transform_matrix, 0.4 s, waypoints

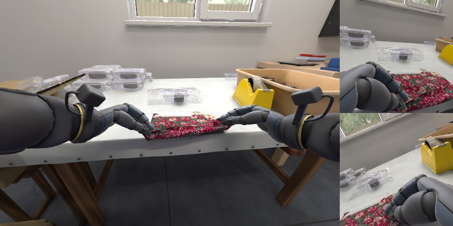R 525 -186 818, 46 76 -46, 85 -52 -1, 0, tips 18 40 106, 26 42 107, 7 42 107. L 514 24 814, 8 -74 -67, -100 -5 -6, 0, tips 16 -37 107, 26 -41 107, 7 -41 107. Head -6 27. Camera 262 -9 988, 88 -9 -46, -10 -100 0
right matrix: 0.243 0.854 0.460 0.525 0.385 -0.521 0.762 -0.186 0.890 -0.009 -0.455 0.818; gripper: 0.000; thumb: 0.018 0.040 0.106; index: 0.026 0.042 0.107; middle: 0.007 0.042 0.107
left matrix: -0.017 -0.997 0.077 0.514 -0.674 -0.046 -0.737 0.024 0.739 -0.064 -0.671 0.814; gripper: 0.000; thumb: 0.016 -0.037 0.107; index: 0.026 -0.041 0.107; middle: 0.007 -0.041 0.107
head: -0.098 0.480

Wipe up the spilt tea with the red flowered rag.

right thumb: 0.022 0.072 0.086; index: 0.026 0.019 0.091; middle: 0.007 0.028 0.099
left thumb: 0.022 -0.074 0.086; index: 0.026 -0.018 0.091; middle: 0.007 -0.027 0.099
